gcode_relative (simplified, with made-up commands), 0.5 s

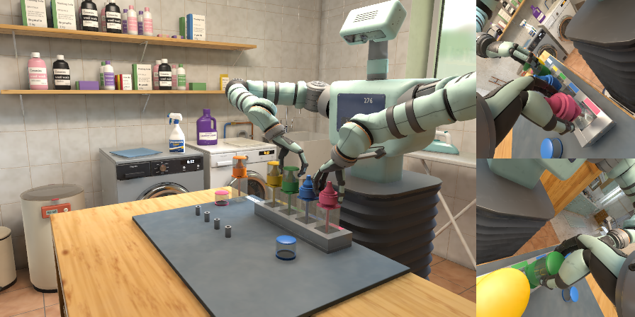R 317 -37 1040, 0 0 -100, -50 87 0, 43, tips 12 10 104, 18 65 105, 3 66 104. L 318 125 1009, 1 1 -100, 4 100 1, 60, tips 12 -3 105, 18 -76 106, 3 -76 105. Base. Camera 979 761 1284, -50 -84 -19, -86 51 0

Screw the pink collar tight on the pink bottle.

T1 G91 G1 X0.4 Y0.0 Z4.4 A0.0 B0.0 C0.0 S27.7
T1 M100 (thumb) 0.3 -2.5 1.4
T1 M100 (index) 0.4 2.3 1.1
T2 G91 G1 X0.0 Y-1.0 Z0.6 A-0.2 B0.3 C25.0 S48.2
T2 M100 (thumb) 0.7 -7.9 0.0
T2 M100 (index) -0.1 6.3 0.0
T2 M100 (middle) 0.7 8.9 0.0
